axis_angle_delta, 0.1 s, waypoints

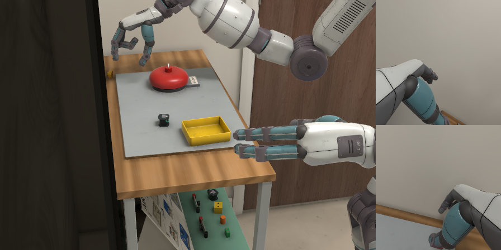R 728 -500 103, 24 10 -96, 92 -35 19, 38, tips 21 20 153, 22 101 155, 8 54 93. L 627 240 243, 38 -86 -33, -92 -35 -16, 119, tips 21 13 152, 30 -130 154, 6 -130 154. Base. Camera 992 884 684, -27 -82 -51, -95 31 0

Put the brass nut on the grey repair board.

right position: 0.1 -0.2 -0.1; rotation: 0.22 -0.38 -0.90 5.3; gripper: 3.0; thumb: 0.0 0.4 0.0; index: 0.0 -0.8 0.0; middle: 0.0 0.0 0.1
left position: 0.0 0.0 0.0
base: 0.0 0.0 0.0
